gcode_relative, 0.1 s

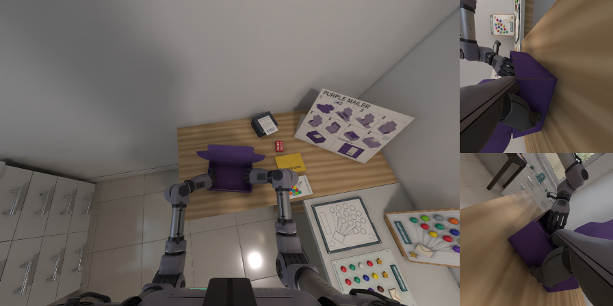R 394 -121 21, 30 15 -94, -9 99 13, 5, tips 15 44 122, 22 64 124, 5 64 123, -12 62 121, -32 65 109. L 409 120 27, 71 -9 -70, 13 99 1, 3, tips 15 -46 122, 22 -65 124, 5 -64 124, -12 -64 121, -32 -64 108. Base. Head 0 69. Camera 217 0 856, 36 0 -93, 0 -100 0

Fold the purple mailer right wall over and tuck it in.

T1 G91 G1 X-0.4 Y0.4 Z-0.3 A-1.5 B-4.1 C-0.7 S0.0
T1 M100 (thumb) -1.0 -3.2 1.7
T1 M100 (index) 0.0 1.8 0.6
T1 M100 (middle) 0.0 1.1 0.5
T2 G91 G1 X0.0 Y0.0 Z0.0 A0.0 B0.0 C0.0 S0.0
